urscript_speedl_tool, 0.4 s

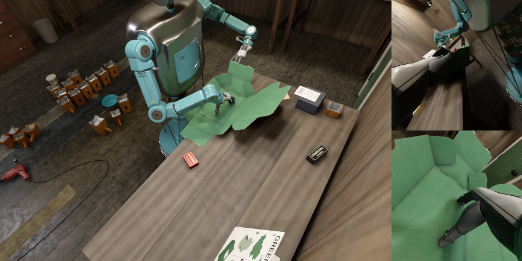R 76 987 921, 1 100 -1, 77 -1 64, 96, tips 15 -13 123, 21 106 124, 4 106 125. L 193 952 1234, -15 94 -32, 41 35 84, 28, tips 55 -104 74, 27 -144 97, 5 -149 107. Base. Camera 1804, -7 79 61, 100 9 0

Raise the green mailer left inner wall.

speedl(in_tool([0.000, 0.000, 0.000, 0.00, 0.00, 0.00]), a=5) # right
rq_move(0) # right
set_thumb([0.000, 0.000, 0.000]) # right
set_index([0.000, 0.000, 0.000]) # right
set_middle([0.000, 0.000, 0.000]) # right
speedl(in_tool([0.017, -0.155, 0.015, 0.04, 0.00, 0.03]), a=5) # left
rq_move(177) # left
set_thumb([0.000, 0.000, 0.000]) # left
set_index([0.000, 0.000, 0.000]) # left
set_middle([-0.001, -0.004, -0.009]) # left
set_base([0.000, 0.000, 0.000])
